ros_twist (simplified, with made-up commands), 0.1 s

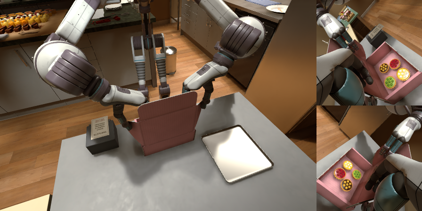R 806 -103 197, 20 2 -98, -23 97 -2, 32, tips 21 33 152, 30 82 154, 6 88 154. L 764 127 197, 21 4 -98, -12 99 2, 31, tips 21 -33 152, 30 -82 154, 6 -87 154. Base. Camera 1130 -43 610, -69 5 -72, 13 99 -6

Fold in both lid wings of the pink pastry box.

right_twist: {linear: {x: -0.027, y: 0.033, z: 0.003}, angular: {x: 0.04, y: -0.01, z: -0.28}}
right_gripper: {position: 0.013}
right_thumb: {thumb_x: -0.001, thumb_y: 0.014, thumb_z: -0.001}
right_index: {index_x: 0.000, index_y: 0.000, index_z: 0.000}
right_middle: {middle_x: 0.000, middle_y: 0.000, middle_z: 0.000}
left_twist: {linear: {x: -0.018, y: -0.044, z: 0.000}, angular: {x: -0.10, y: -0.03, z: 0.30}}
left_gripper: {position: 0.012}
left_thumb: {thumb_x: -0.003, thumb_y: -0.017, thumb_z: -0.001}
left_index: {index_x: 0.000, index_y: 0.000, index_z: 0.000}
left_middle: {middle_x: 0.000, middle_y: 0.000, middle_z: 0.000}
cmd_vel: {linear: {x: 0.000, y: 0.000}, angular: {z: 0.00}}
